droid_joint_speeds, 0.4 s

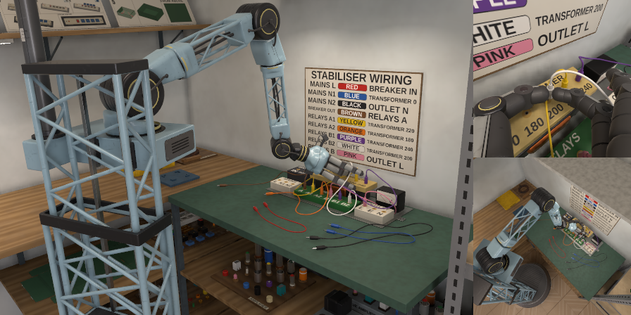R joints 23 65 2 105 41 -59 82, 742 -427 950, 46 -78 -42, -86 -50 -2, 3, tips 0 -17 160, 30 94 177, 0 10 161, -30 94 176. Torso joints 706. Camera -857 -792 1505, 85 45 -29, 45 -89 -5

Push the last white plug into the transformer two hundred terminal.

[-0.02, 0.01, 0.01, -0.03, 0.03, 0.01, -0.03, 1.00, 0.000, 0.000, 0.000, 0.000, 0.000, 0.000, 0.000, 0.000, 0.000, 0.000, 0.000, 0.000, 0.000]
